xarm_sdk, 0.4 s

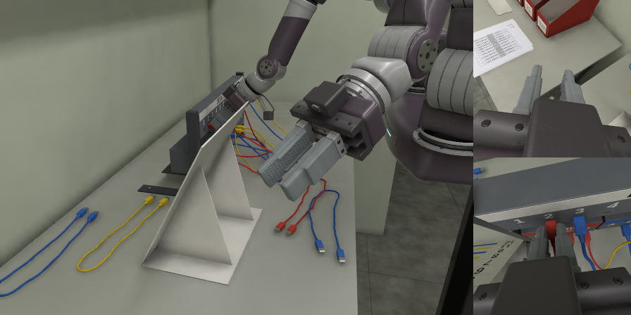R 590 -82 204, 69 0 -72, 1 -100 0, 14. L 316 526 365, 55 64 -53, 76 -65 -1, 29. Base. Camera 265 902 563, 24 -88 -41, -97 -26 -1
right.set_servo_cartesian([590.3, -82.4, 204.0, 179.9, -43.6, 0.5])
right.set_gripper_position(123)
left.set_servo_cartesian([315.9, 526.0, 364.9, -179.4, -58.0, 48.7])
left.set_gripper_position(260)
base.move(0.0, 0.0, 0.0)

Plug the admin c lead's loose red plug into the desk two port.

right.set_servo_cartesian([599.5, -81.3, 205.6, 180.1, -44.4, 0.4])
right.set_gripper_position(4)
left.set_servo_cartesian([317.5, 526.0, 364.4, -179.1, -57.9, 48.4])
base.move(0.2, 0.0, 0.0)
